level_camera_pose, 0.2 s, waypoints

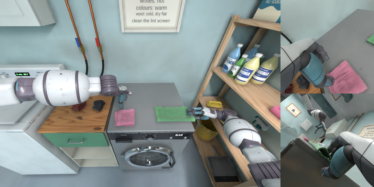R 386 668 530, -78 58 24, -60 -80 0, 45, tips 21 26 153, 30 90 155, 6 91 155. L -115 520 523, 0 100 0, -9 0 -100, 60, tips 21 -18 153, 30 -98 154, 6 -98 155. Base. Head 0 40. Camera 1517, 0 64 76, 100 0 0
R596667382422558524440420500045t500500500i500500500m500500500 L471630381500600500491500400060t500500500i500500500m500500500 B500500500 E500500

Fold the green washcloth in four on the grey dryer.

R596667383422558524440420500045
